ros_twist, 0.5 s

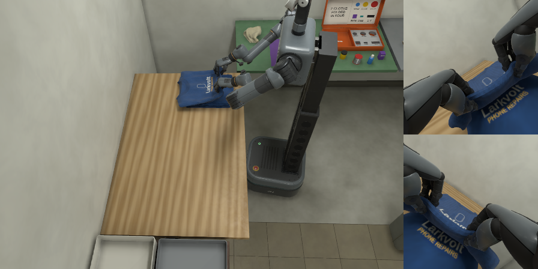R 494 -178 119, 24 21 -95, 92 27 30, 2, tips 16 34 125, 24 52 125, 6 53 126, -13 47 121. L 467 -53 117, 38 -9 -92, -93 -10 -37, 3, tips 16 -35 125, 24 -54 126, 6 -54 126, -13 -49 122. Base. Camera 167 1461 1758, 16 -56 -81, -97 -22 -5

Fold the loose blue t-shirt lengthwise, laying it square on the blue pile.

right_twist: {linear: {x: -0.057, y: -0.012, z: -0.049}, angular: {x: 0.10, y: -0.07, z: -0.03}}
right_gripper: {position: 0.000}
right_thumb: {thumb_x: 0.000, thumb_y: 0.000, thumb_z: 0.000}
right_index: {index_x: 0.000, index_y: 0.000, index_z: 0.000}
right_middle: {middle_x: 0.000, middle_y: 0.000, middle_z: 0.000}
right_ring: {ring_x: 0.000, ring_y: 0.000, ring_z: 0.000}
left_twist: {linear: {x: -0.057, y: -0.012, z: -0.049}, angular: {x: -0.07, y: -0.04, z: 0.01}}
left_gripper: {position: 0.000}
left_thumb: {thumb_x: 0.000, thumb_y: 0.000, thumb_z: 0.000}
left_index: {index_x: 0.000, index_y: 0.000, index_z: 0.000}
left_middle: {middle_x: 0.000, middle_y: 0.000, middle_z: 0.000}
left_ring: {ring_x: 0.000, ring_y: 0.000, ring_z: 0.000}
cmd_vel: {linear: {x: 0.000, y: 0.000}, angular: {z: 0.000}}
